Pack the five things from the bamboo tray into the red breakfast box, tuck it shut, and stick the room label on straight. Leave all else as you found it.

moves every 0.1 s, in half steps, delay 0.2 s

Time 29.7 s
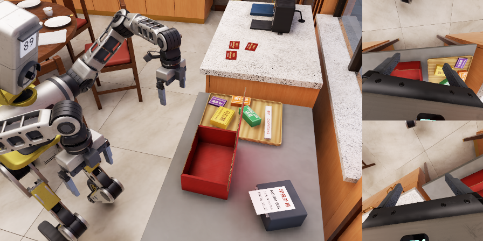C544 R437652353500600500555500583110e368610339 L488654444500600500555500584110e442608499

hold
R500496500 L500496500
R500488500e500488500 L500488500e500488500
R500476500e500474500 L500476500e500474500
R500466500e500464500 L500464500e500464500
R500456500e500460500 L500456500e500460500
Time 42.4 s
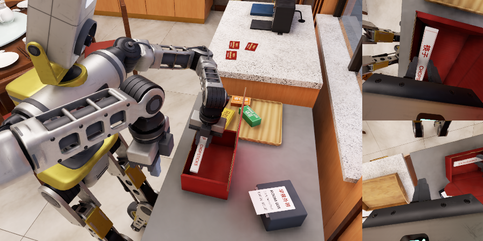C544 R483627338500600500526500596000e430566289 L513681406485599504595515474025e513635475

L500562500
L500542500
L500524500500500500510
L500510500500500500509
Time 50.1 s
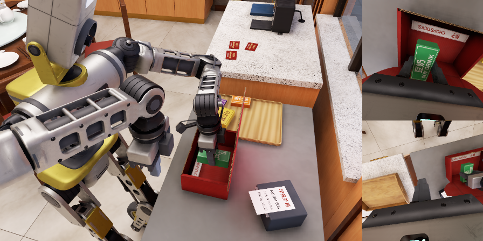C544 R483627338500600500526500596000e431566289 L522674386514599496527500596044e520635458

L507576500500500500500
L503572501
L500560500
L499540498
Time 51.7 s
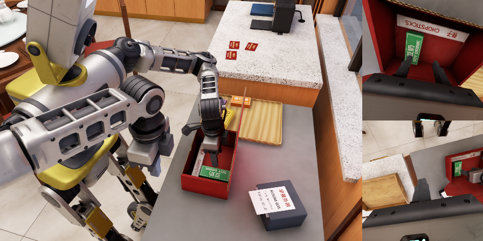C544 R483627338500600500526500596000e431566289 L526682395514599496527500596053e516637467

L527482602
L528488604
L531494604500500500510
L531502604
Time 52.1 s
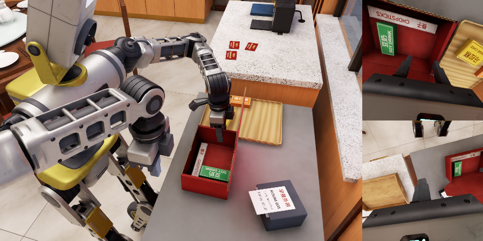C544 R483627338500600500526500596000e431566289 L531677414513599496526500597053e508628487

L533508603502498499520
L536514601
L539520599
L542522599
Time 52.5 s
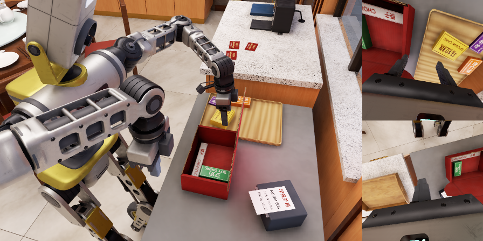C544 R483627338500600500526500596000e431566289 L539677440514599496525500597073e495617502

L542522599
L543520596
L543522596500498500503
L546522597
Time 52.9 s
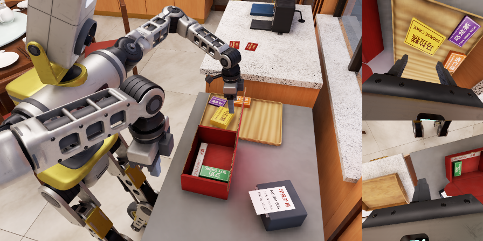C544 R483627338500600500526500596000e431566289 L548682461513599497525500597073e487609507

L545522593
L536518575
L524514554
L513508527
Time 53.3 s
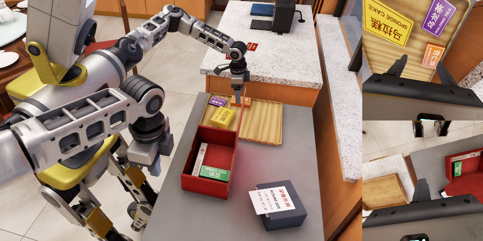C544 R483627338500600500526500596000e431566289 L558687482513599496524500597076e486609507

L504502509
L500500500
hold
hold
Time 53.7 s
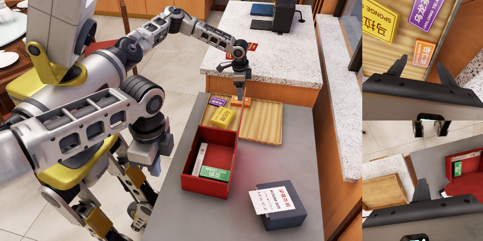C544 R483627338500600500526500596000e431566289 L560688487513599496524500597076e487610507

L500500500
L503498501501500504494
L504494499503500512500
L506498498505500518491
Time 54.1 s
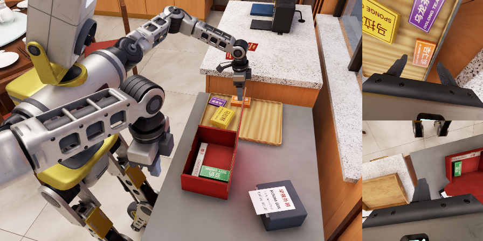C544 R483627338500600500526500596000e431566289 L560688487513599497524500597076e487610507

L506510498505500518500
L503524498503500512500
L500538500
L498544501
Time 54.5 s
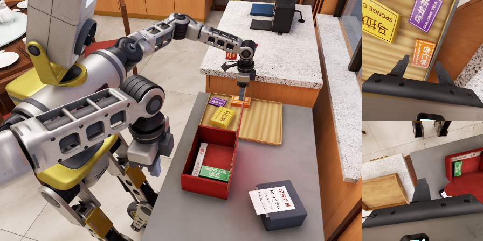C544 R483627338500600500526500596000e431566289 L561689487501600500524500597067e492615504

L500538500
L500526500
L500512500
hold
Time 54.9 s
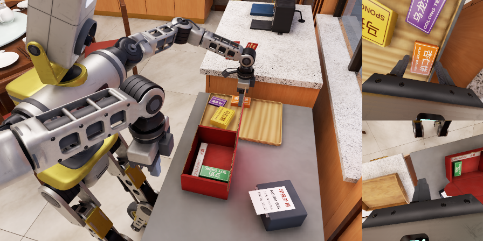C544 R483627338500600500526500596000e431566289 L561697487500600500524500597067e494619502

hold
L500500500500500500484
hold
hold
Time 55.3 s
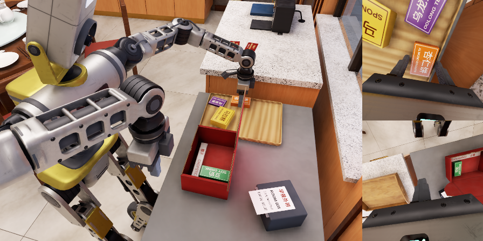C544 R483627338500600500526500596000e431566289 L561698487500600500524500597065e495619501

hold
L498484497
L493454490
L484432472
L469428451
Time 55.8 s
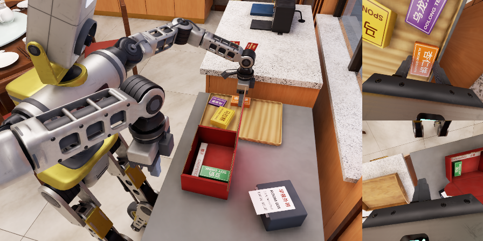C544 R483627338500600500526500596000e431566289 L561697486500600500524500597053e494619502

L460434433500502500500
L452446421
L449460414
L448472412
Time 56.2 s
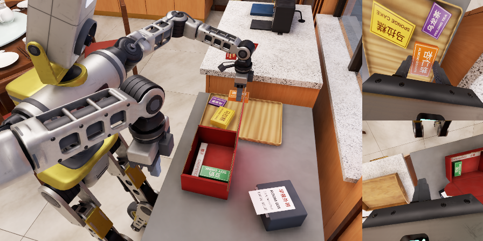C544 R483627338500600500526500596000e431566289 L555682477500600500525500597053e490613505

L447480410
L448486407498502501500
L448490405
L450494404e537522476
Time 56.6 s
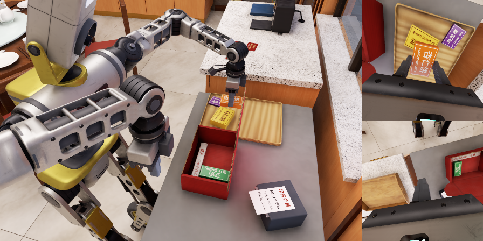C544 R483627338500600500526500596000e431566289 L544675458501600501525499597053e490612505

L454494403e547528462
L461494401
L468498399
L479500396
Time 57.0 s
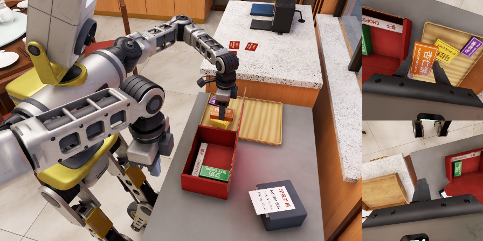C544 R483627338500600500526500596000e431566289 L533674437501600500526500597053e497617500

L490500406
L499500426500502500500
L503500455
L502500482
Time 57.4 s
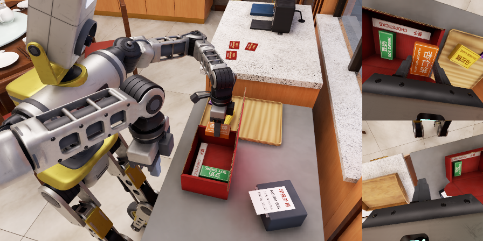C544 R483627338500600500526500596000e430566289 L528673415500600500526500597053e510627485

L501500497498500501500
hold
hold
hold
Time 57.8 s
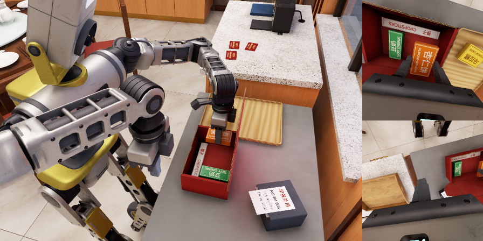C544 R483627338500600500526500596000e430566289 L528673409500600500527500596053e513629479

L504528499
L508558497
L506576498
L504578499
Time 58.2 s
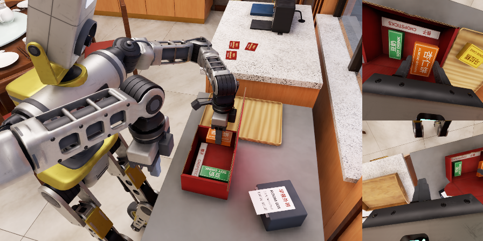C544 R483627338500600500526500596000e430566289 L529674409500600500527500596053e513629479

L502570499
L500560500
L500542500
L498526501500500500510
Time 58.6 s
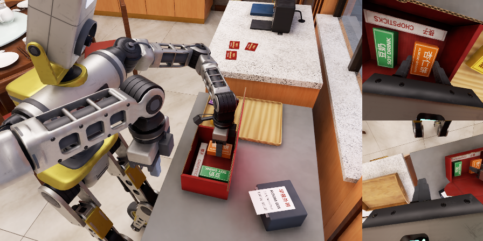C544 R483627338500600500526500596000e430566289 L530692409500600500527500596053e511635479

L500510500
hold
hold
L500494500
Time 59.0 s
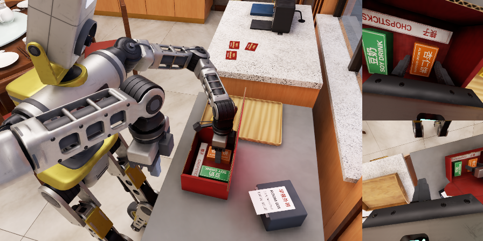C544 R483627338500600500526500596000e430566289 L530698409500600500527500596063e510637478

L500468500499502498500
L499438503499504496500
L499412510498508494500e504460517
L497402521498512494500e499452527
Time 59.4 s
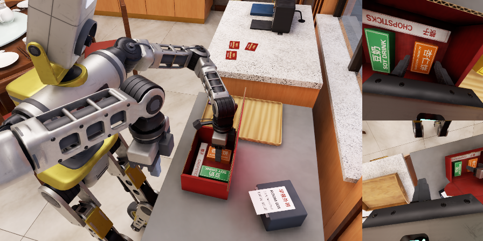C544 R483627338500600500526500596000e430566289 L530694409501600499528500596063e510637479

L493408541497514492500
L490424560497514492500
L487452581498512494500
L486480594499508496500
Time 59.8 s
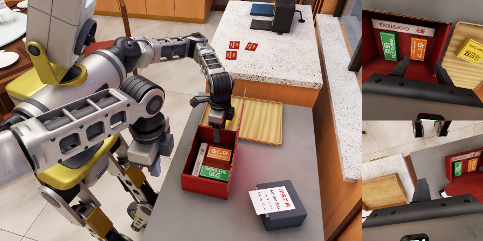C544 R483627338500600500526500596000e431565289 L529674416506600497536500593063e509627485

L486508601498506497500
L486524601499504498500
L490534600499504498500
L493538598
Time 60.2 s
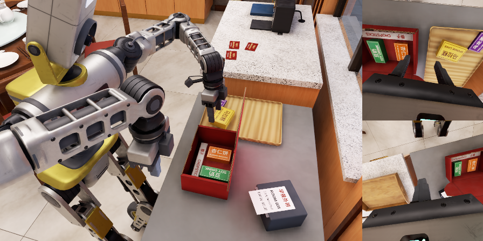C544 R483627338500600500526500596000e431566289 L526671436510599495542500591063e494614503

L499540599501502497500
L505538600501502497504e441460516
L513536599499504498500e455470508
L520532598499504498506e471476503
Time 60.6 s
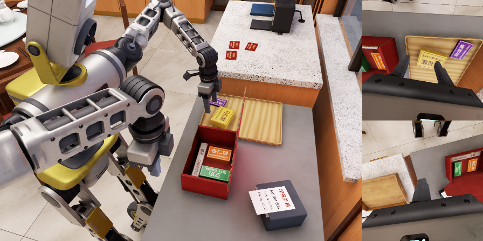C544 R483627338500600500526500596000e431566289 L525679458511599495544500590065e476599511

L527530598e482486502
L535524592e494498502
L534518576502502499500
L526512553
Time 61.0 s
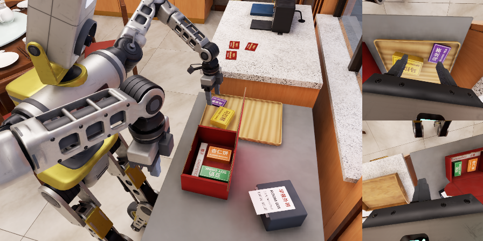C544 R483627338500600500526500596000e430566289 L530686479512599493546500589073e469595512

L513506527
L504502509500500500500
hold
hold
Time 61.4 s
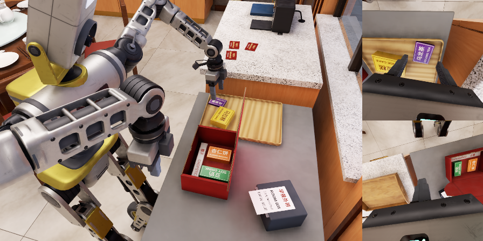C544 R483627338500600500526500596000e430566289 L534689489512599494546500589073e470596512

L501518497500500500494
L503538498
L505544497
L503538498
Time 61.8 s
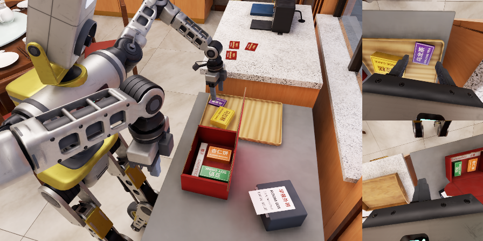C544 R483627338500600500526500596000e430566289 L534691488512599493546500589067e470596512

L502532499
L500528500
L500516500
hold
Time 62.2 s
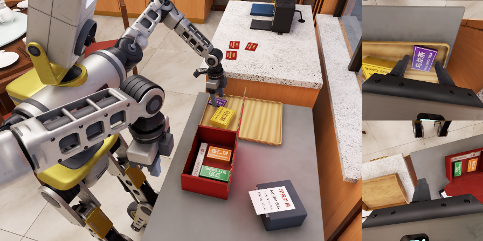C544 R483627338500600500526500596000e430566289 L535699488512599493546500589067e475600511

hold
L500500500500500500484
hold
hold
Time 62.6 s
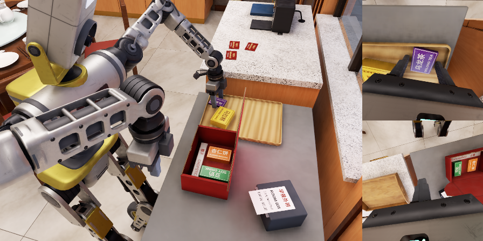C544 R483627338500600500526500596000e430566289 L535701488512599494546500589065e476601511

hold
L500496500500502500496
L501478497500508500500
L499460491499516498500
L498452479500526500500
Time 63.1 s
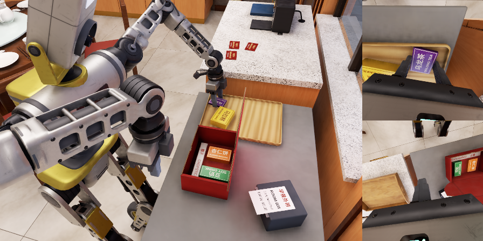C544 R483627338500600500526500596000e430566289 L535700488512599493548500588054e476600511

L498454468500534500500
L496460457500536500500
L494464448500536500500
L493468440500536500500
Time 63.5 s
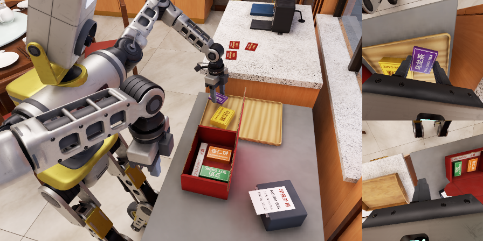C544 R483627338500600500526500596000e430566289 L535690483511599491565500576054e472598512

L493472432500536500500
L494476427500534500500
L494478422498534501500
L492478419498536501500
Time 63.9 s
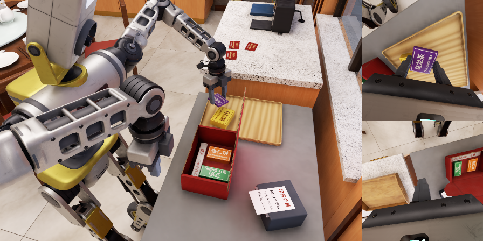C544 R483627338500600500526500596000e430566289 L533683469508599489583500556054e473598512

L489480416500536500500
L491482415500536500500
L493484413500534500500
L492486412500534500500
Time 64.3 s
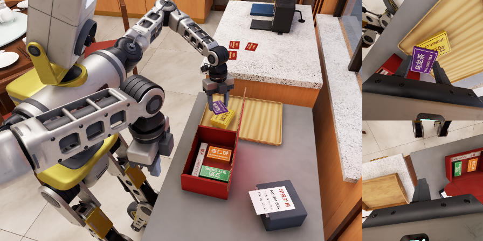C544 R483627338500600500526500596000e430566289 L531679454505599487594500535054e480603510

L492488412500536500500
L491492415498536501500e560544457
L491496415498536501500
L491498415499536498500
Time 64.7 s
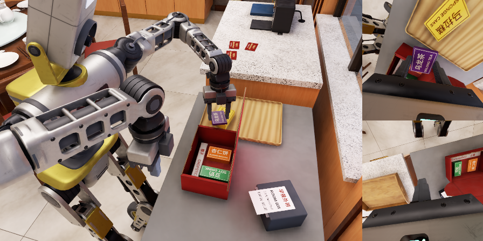C544 R483627338500600500526500596000e430566289 L530676435501599487600500509054e492614504

L490502417500534500500
L492502433500526500500
L494504451500518500500
L495502474499510498500
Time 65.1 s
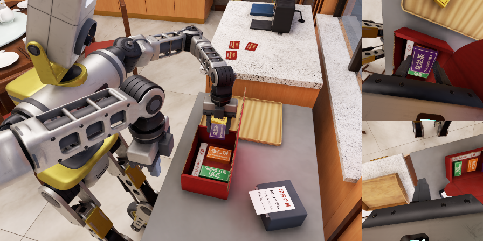C544 R483627338500600500526500596000e431565289 L527675414497599487598500480054e505623492

hold
L501500502
hold
L500504500
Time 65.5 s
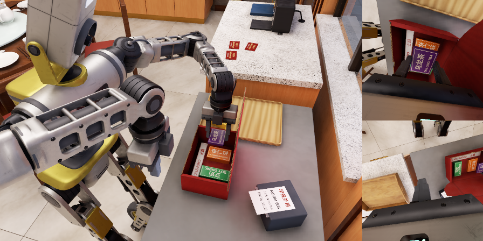C544 R483627338500600500526500596000e431565289 L526676410497599487596499474054e509626486

L502524499
L504546499
L504560499
L503564498
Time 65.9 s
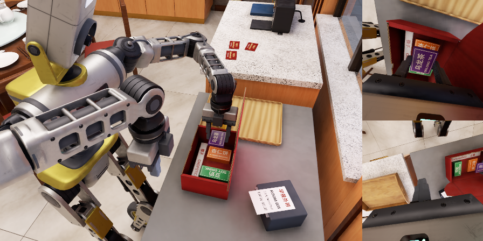C544 R483627338500600500526500596000e431565289 L527679410497599487597500474054e508627486

L503558498
L504544499500500500500
L503530501
L500520500500500500510
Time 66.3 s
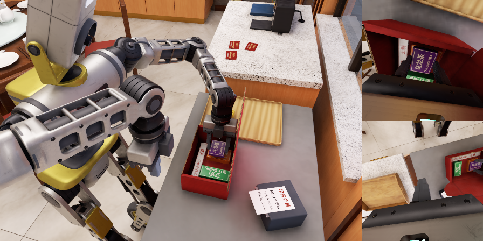C544 R483627338500600500526500596000e431565289 L528692410497599487597500474054e508631485

L500510500500500500509
hold
hold
L498494501
